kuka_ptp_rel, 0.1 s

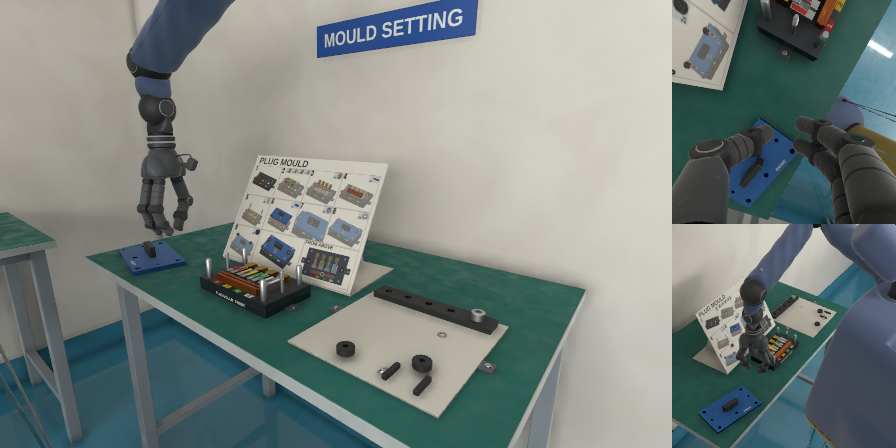R joints 103 5 -111 121 -69 3 -17, 511 108 903, -1 -5 -100, -77 -64 4, 26, tips 0 -25 177, 15 23 178, -15 23 178. Torso joints 709. Base. Camera 378 -854 1136, 51 82 -26, 85 -53 -1

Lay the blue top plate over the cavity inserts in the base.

PTP_REL {A1 -0.97, A2 -2.02, A3 0.73, A4 -1.24, A5 -0.40, A6 -0.56, A7 6.44}
GRIP(26.0)
